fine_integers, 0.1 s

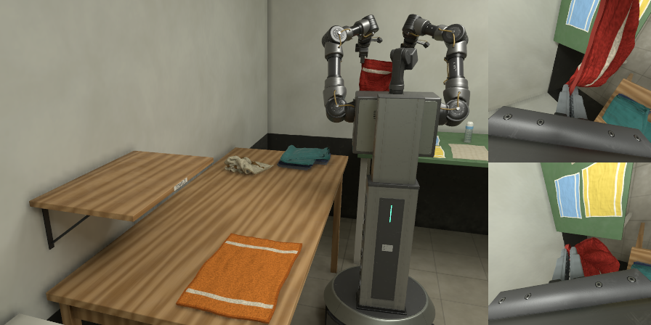R 609 -105 570, 65 0 -76, -76 0 -65, 4. L 610 135 572, 64 0 -77, -77 0 -64, 4. Base. Camera -1977 235 765, 93 22 -31, 23 -97 -2
60894,-10483,57049,-18135,18147,-6634,421,60991,13525,57177,-18144,18149,-6574,359,0,0,0

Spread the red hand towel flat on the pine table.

61018,-10282,57034,-18129,18186,-6644,245,61112,13722,57106,-18142,18174,-6590,348,-879,23,-567
